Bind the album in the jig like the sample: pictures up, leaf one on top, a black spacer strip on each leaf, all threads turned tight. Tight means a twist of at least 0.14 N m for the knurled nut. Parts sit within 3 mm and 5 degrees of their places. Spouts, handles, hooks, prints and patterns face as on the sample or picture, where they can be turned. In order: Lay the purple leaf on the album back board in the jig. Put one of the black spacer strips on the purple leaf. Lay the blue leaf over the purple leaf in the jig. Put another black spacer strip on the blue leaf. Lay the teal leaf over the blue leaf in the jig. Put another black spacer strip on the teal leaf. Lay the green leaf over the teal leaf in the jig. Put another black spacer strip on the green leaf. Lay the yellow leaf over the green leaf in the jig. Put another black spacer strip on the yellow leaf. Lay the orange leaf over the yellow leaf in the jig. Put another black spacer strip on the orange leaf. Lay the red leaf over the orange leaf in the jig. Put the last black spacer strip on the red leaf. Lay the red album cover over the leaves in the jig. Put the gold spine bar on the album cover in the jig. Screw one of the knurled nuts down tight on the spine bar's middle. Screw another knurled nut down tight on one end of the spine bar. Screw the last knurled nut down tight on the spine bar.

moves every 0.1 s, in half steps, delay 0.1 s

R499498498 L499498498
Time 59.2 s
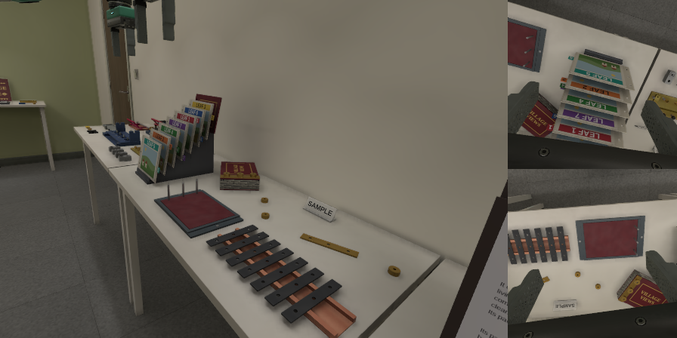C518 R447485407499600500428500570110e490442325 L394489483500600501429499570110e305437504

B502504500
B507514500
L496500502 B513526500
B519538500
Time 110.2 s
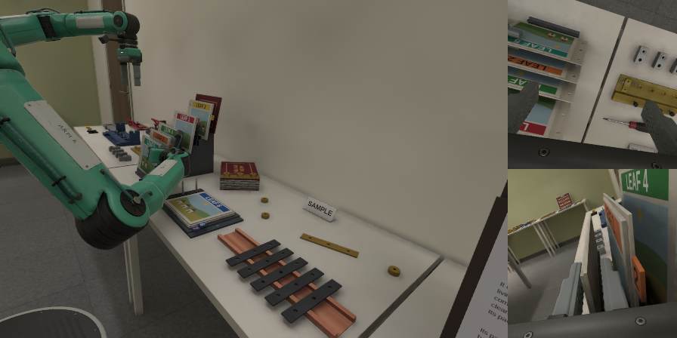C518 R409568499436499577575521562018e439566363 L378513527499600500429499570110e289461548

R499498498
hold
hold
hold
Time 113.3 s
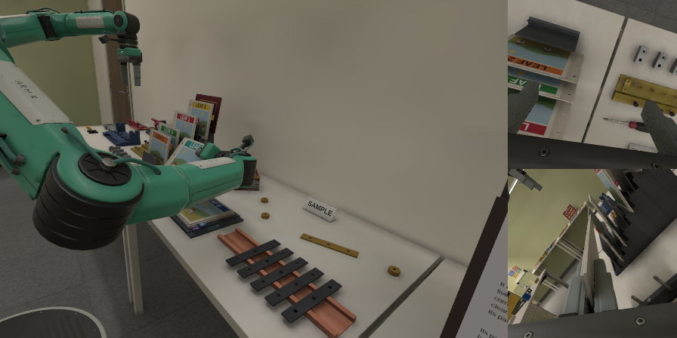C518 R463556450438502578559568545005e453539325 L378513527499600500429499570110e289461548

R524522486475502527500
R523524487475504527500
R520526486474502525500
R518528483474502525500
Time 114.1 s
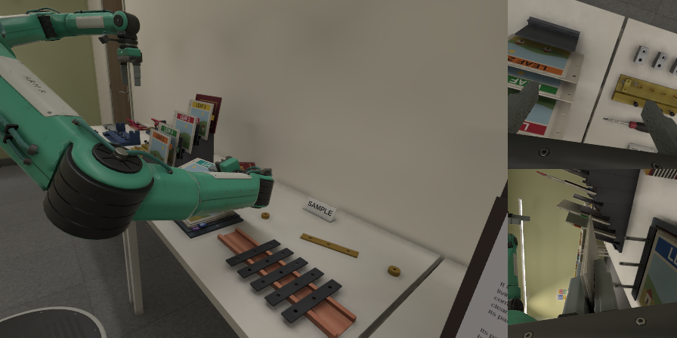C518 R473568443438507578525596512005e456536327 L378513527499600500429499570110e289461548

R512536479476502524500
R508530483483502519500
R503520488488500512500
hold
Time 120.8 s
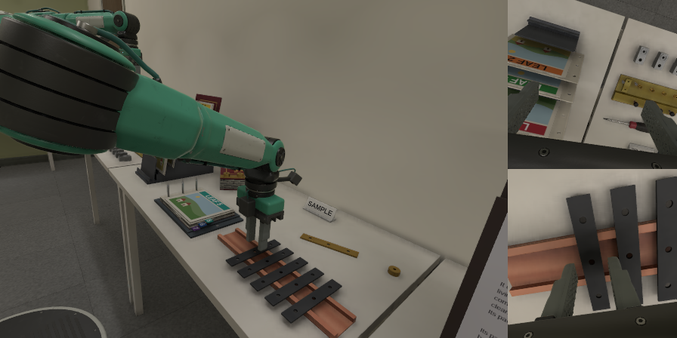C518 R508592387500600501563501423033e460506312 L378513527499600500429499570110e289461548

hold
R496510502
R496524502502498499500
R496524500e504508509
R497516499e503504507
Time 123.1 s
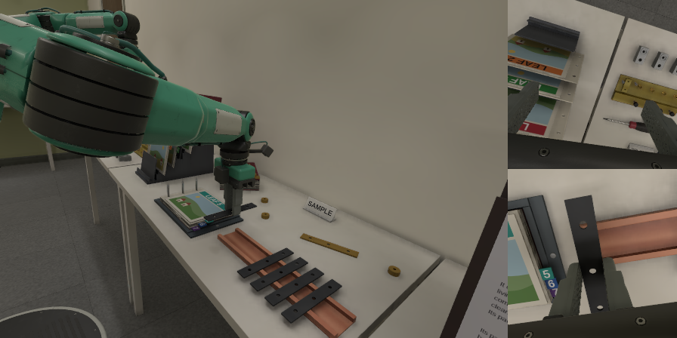C518 R490581408500600501564501423023e463508318 L378513527499600500429499570110e289461548

R426498583e521530563
R427498585e520534570
R425498586e516540576
R425500584e511540581
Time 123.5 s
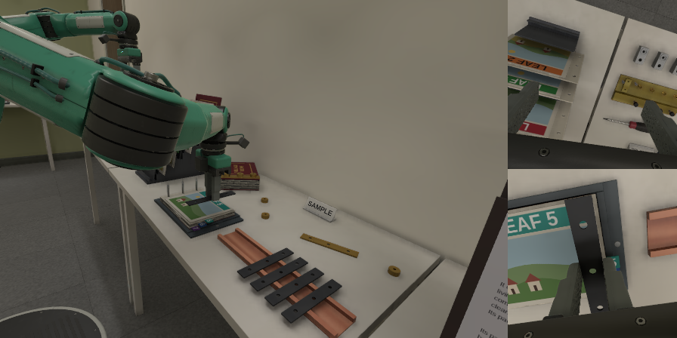C518 R474581426499600501564501423023e467515331 L378513527499600500429499570110e289461548

R426498583
R428498582
R431498579
R446498563
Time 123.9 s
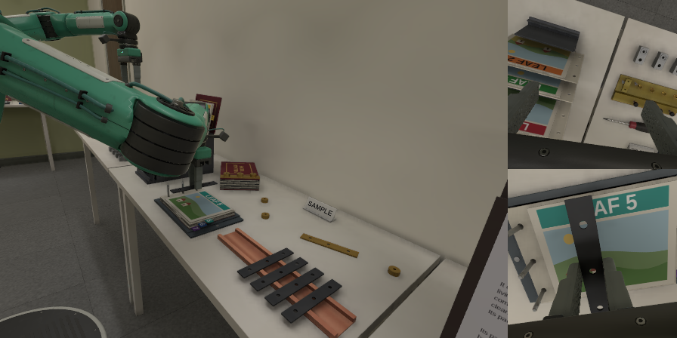C518 R458581444499600501564501423023e469523348 L378513527499600500429499570110e289461548

R462498542
R481498520
hold
hold
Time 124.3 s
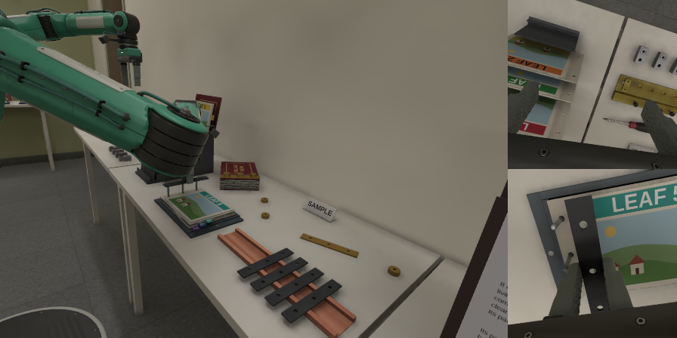C518 R451581452499600501564501423023e468527360 L378513527499600500429499570110e289461548

hold
hold
R499500498
hold
hold
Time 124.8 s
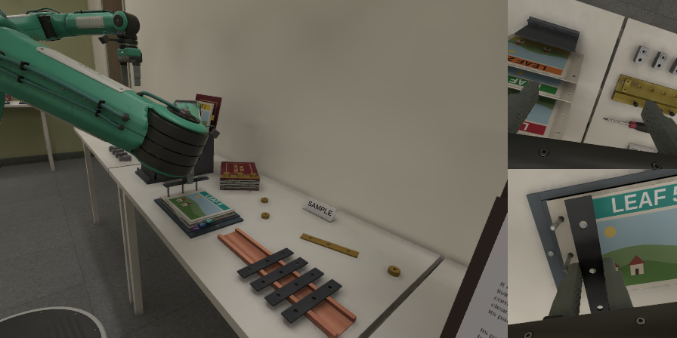C518 R451581452499600501564501423023e468527360 L378513527499600500429499570110e288461548

hold
R489498510
R480500523
R475502527
R475504527
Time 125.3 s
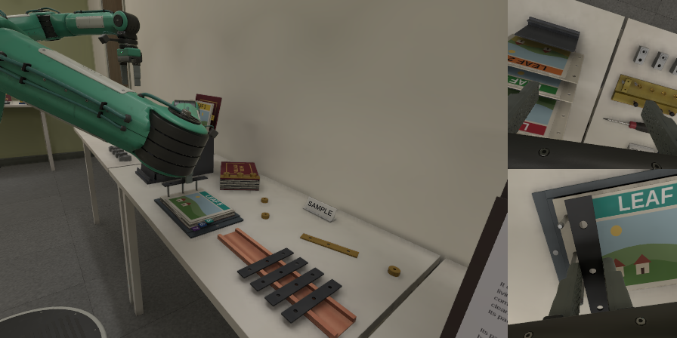C518 R450582454499600501564501423023e468528362 L378513527499600500429499570110e289461548

R485508516
R493512503
R496512497
R499510498
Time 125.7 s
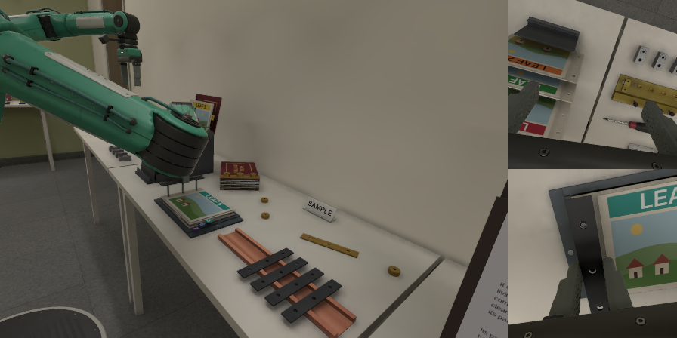C518 R446584458499600501564501423023e467530367 L378513527499600500429499570110e289461548

R499510498
R499510498
hold
hold
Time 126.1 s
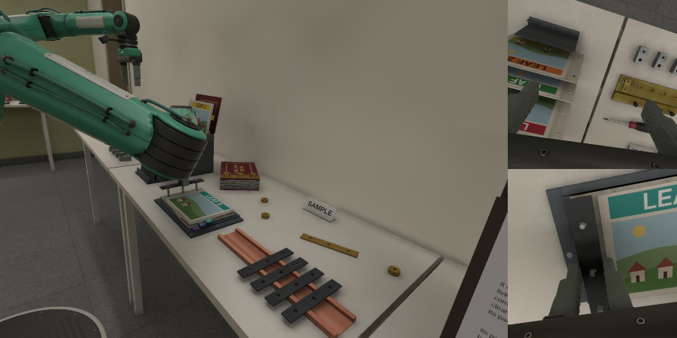C518 R446586458499600501564501423023e466531366 L378513527499600500429499570110e289461548

hold
R497516499
R499532498497500499500
R499532498
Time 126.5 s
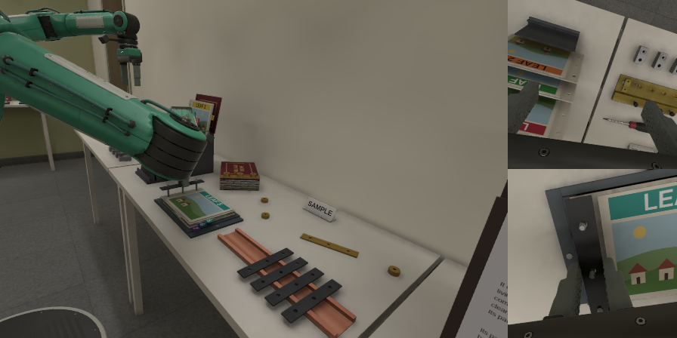C518 R446588458499600501564501423023e466532366 L378513527499600500429499570110e289461548

R500520500499500498510
R499508498502500499508
hold
R499498498500500500500
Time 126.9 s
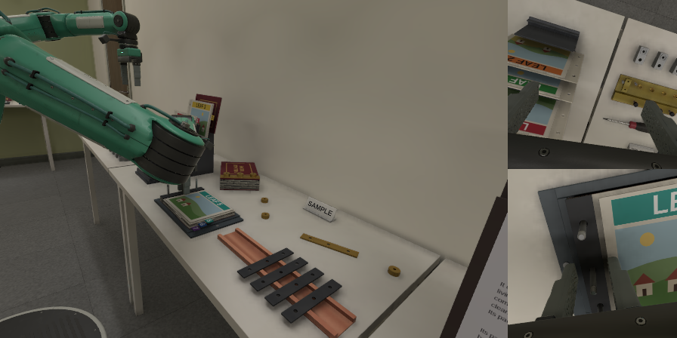C518 R446593458500600500564500423031e465534367 L378513527499600500429499570110e289461548

hold
hold
hold
R499478498
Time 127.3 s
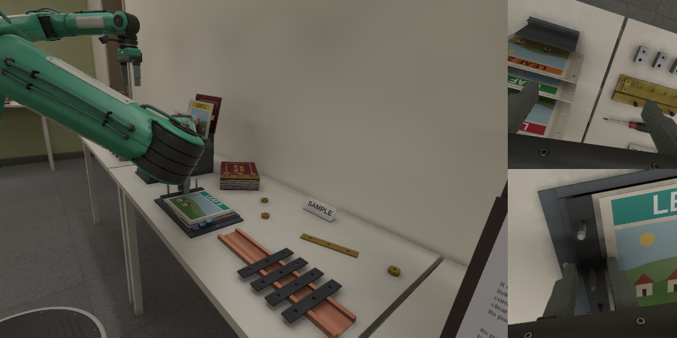C518 R446593458500600500564500423031e465534367 L378513527499600500429499570110e289461548

R497454499502500499500
R497430504507496501500
R498420510516492501500
R497440521529484500500
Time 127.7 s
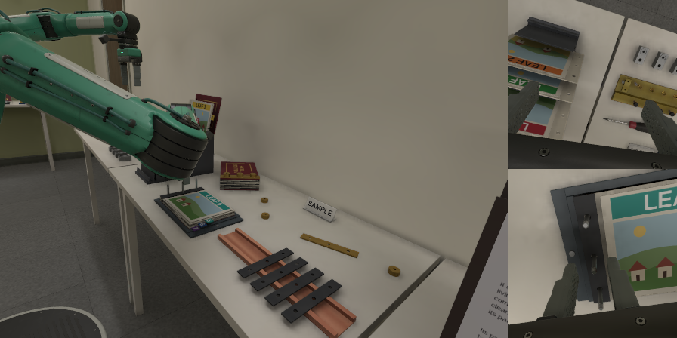C518 R446582459499600504566503425031e467531366 L378513527499600500429499570110e289461548

R497468530539476499500
R496482533545472501500
R494484534547470500500
R493484532547470500500
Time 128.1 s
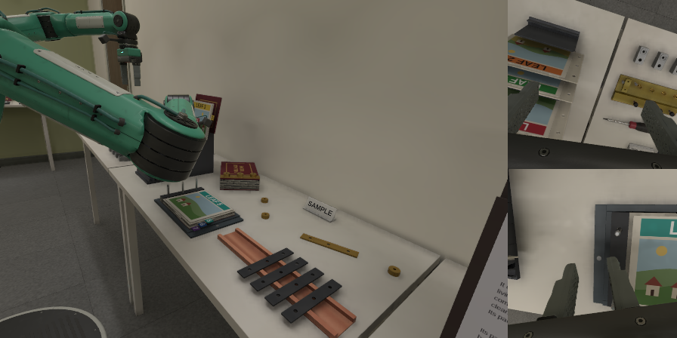C518 R446575466496595532578523442031e467529358 L378513527499600500429499570110e289461548

R493482532545472501500e494502459
R491480533547472500500
R489480534547472500500
R488480532547472500500
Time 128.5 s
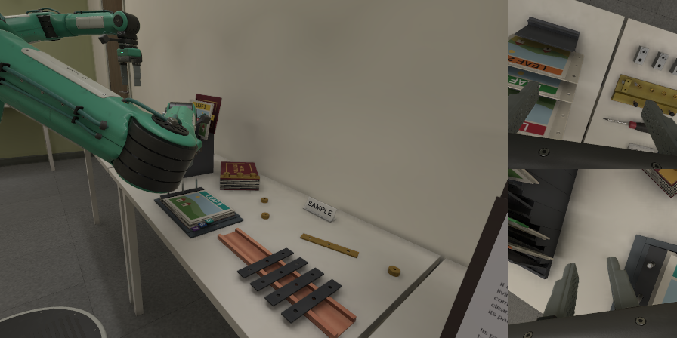C518 R444571473485578561587539471031e466530348 L378513527499600500429499570110e289461548

R488478532545472501497
R488476530545472501500
R488476530547470500496
R488476530546470498500
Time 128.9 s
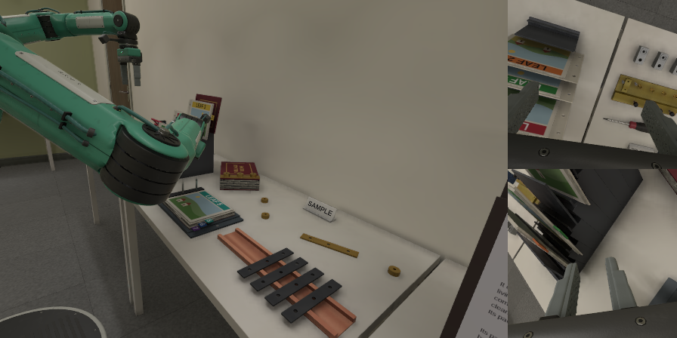C518 R442566480470554579590544504024e463533344 L378513527499600500429499570110e289461548

R486476531546472498497
R485474529547472500500
R485474529547472500497
R484474527547472500500
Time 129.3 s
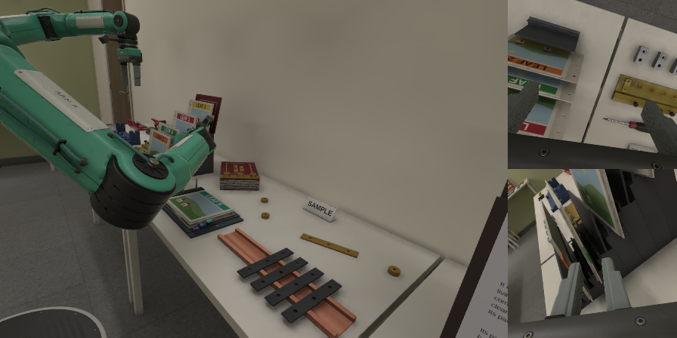C518 R440561487453526584585537537018e457544346 L378513527499600500429499570110e289461548

R485476525544472499500
R489480519535478499500
R492484511524486500500
R495492504
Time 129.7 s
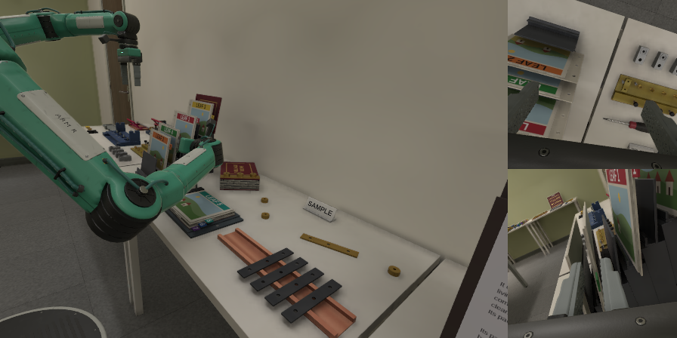C518 R438557492438502578577523560018e447558357 L378513527499600500429499570110e289461548

R497496499504498500500
hold
hold
R485498516
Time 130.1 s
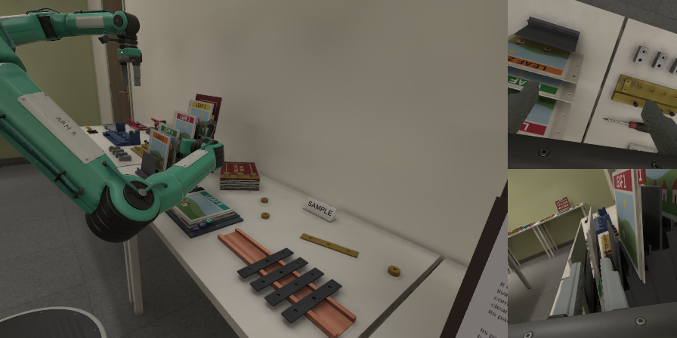C518 R437556492437499577575521562018e445560360 L378513527499600500429499570110e289461548

R470498534499500498500
R459498548
R455498554
R452500553
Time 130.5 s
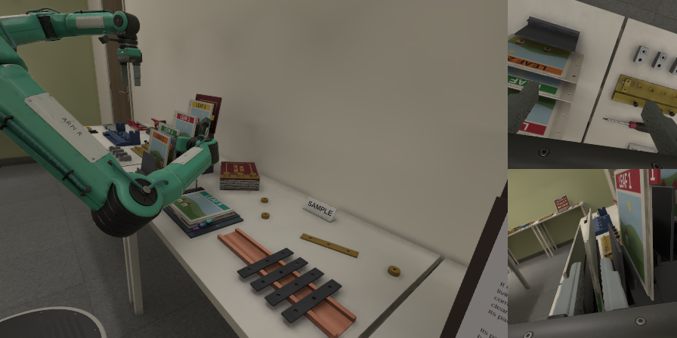C518 R429556502436499577575521562018e444561368 L378513527499600500429499570110e289461548

R457498549
R470498534
R483498517
R493498503
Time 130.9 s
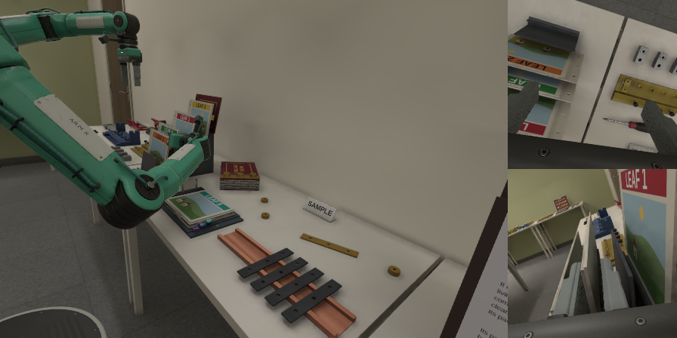C518 R423556510436499577575521562018e442562374 L378513528499600500429499570110e289461548

R497498499
hold
R499498498500500500482
hold
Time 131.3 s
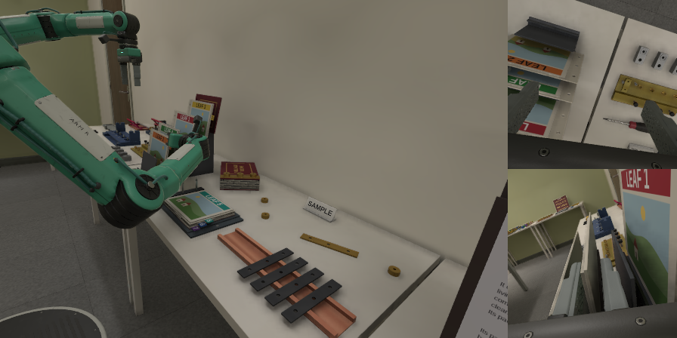C518 R422556510437499577576521562018e442562375 L378513527499600500429499570110e289461548

hold
hold
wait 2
R507490488
R518480476
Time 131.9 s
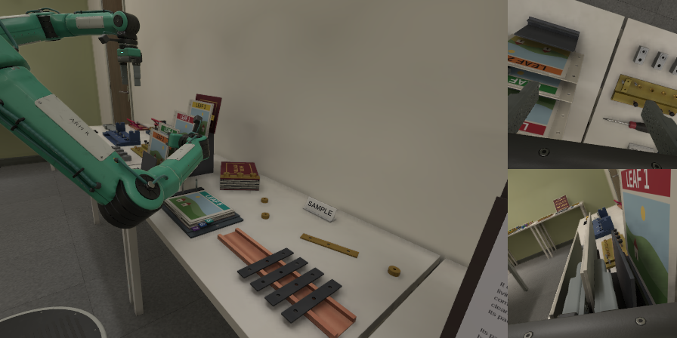C518 R423556510436500577576521562005e442562375 L378513527499600500429499570110e288461548

R536470459
R552466442
R561474427
R565488417
